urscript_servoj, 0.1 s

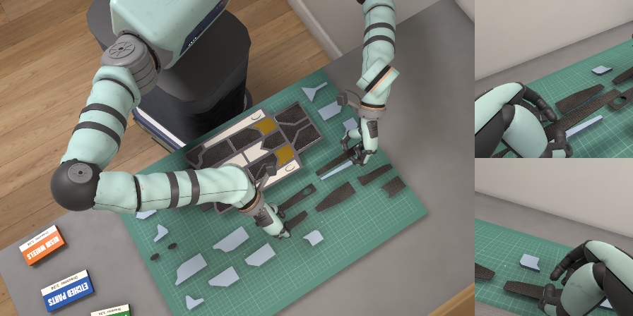R joints 131 89 -121 122 -145 51 -69, 599 -259 66, 27 42 -86, 86 -52 1, 1, tips 15 29 90, 15 49 92, 5 36 62. L joints 90 42 -55 89 90 -64 69, 625 -38 65, -18 -47 -86, -92 38 -2, 7, tips 15 -24 91, 15 -51 92, 5 -37 54. Torso joints 105. Base. Camera 584 -419 1016, -17 21 -96, 78 62 0
servoj([2.2869, 1.5514, -2.1187, 2.1332, -2.5285, 0.8825, -1.1961]) # right
rq_move(252) # right
set_thumb([0.015, 0.029, 0.090]) # right
set_index([0.015, 0.049, 0.092]) # right
set_middle([0.005, 0.036, 0.062]) # right
servoj([1.5667, 0.7355, -0.9559, 1.5595, 1.5701, -1.1130, 1.2079]) # left
rq_move(232) # left
set_thumb([0.015, -0.024, 0.091]) # left
set_index([0.015, -0.051, 0.092]) # left
set_middle([0.005, -0.037, 0.054]) # left
set_torso([0.105])
set_base([0.000, 0.000, 0.0000])

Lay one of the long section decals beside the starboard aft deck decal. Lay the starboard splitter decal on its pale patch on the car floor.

servoj([2.2589, 1.5436, -2.1182, 2.0867, -2.4797, 0.7697, -1.2506]) # right
rq_move(223) # right
set_thumb([0.015, 0.021, 0.092]) # right
set_index([0.014, 0.057, 0.092]) # right
set_middle([0.005, 0.037, 0.062]) # right
servoj([1.5668, 0.7349, -0.9560, 1.5584, 1.5705, -1.1130, 1.2072]) # left
rq_move(255) # left
set_thumb([0.015, -0.026, 0.089]) # left
set_index([0.016, -0.047, 0.090]) # left
set_middle([0.006, -0.037, 0.054]) # left
set_base([0.000, 0.000, 0.0005])
